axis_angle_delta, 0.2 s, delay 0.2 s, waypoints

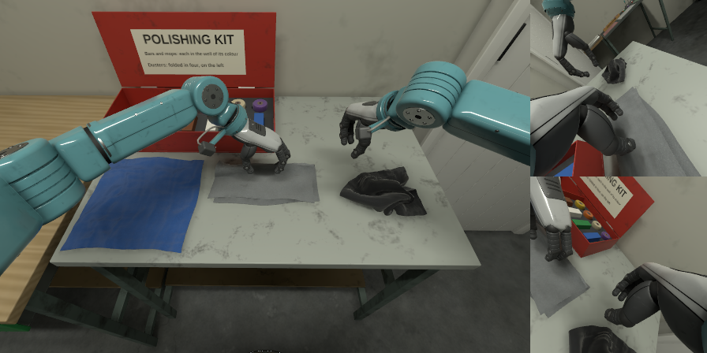R 552 -190 947, 0 0 -100, 98 22 0, 27, tips 15 26 124, 21 68 126, 4 68 125. L 540 2 885, 0 -1 -100, -9 100 -1, 49, tips 15 -15 124, 21 -78 125, 4 -79 125. Base. Head 0 52. Camera 145 0 1354, 62 0 -78, 0 -100 0

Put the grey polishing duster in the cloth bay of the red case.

right position: -0.5 -1.5 0.5; rotation: -0.01 -0.01 1.00 1.3; gripper: 2.7; thumb: 0.0 0.0 0.0; index: 0.0 0.0 0.0; middle: 0.0 0.0 0.1
left position: -0.3 -0.5 -2.7; rotation: 0.00 -0.10 -1.00 5.0; gripper: 4.8; thumb: 0.0 -0.1 0.0; index: 0.0 0.0 0.0; middle: 0.0 0.0 0.0
base: 0.0 0.0 0.0
